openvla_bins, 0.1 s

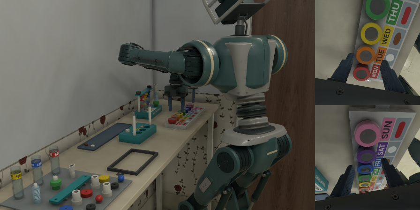R 166 -25 1977, -4 98 -20, 99 1 -12, 54. L 95 22 1794, 2 96 26, 93 8 -37, 54. Base. Camera 557, -1 -97 -26

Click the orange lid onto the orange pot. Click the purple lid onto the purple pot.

126 112 130 151 129 125 124 139 114 119 128 128 128 185 128 128 128
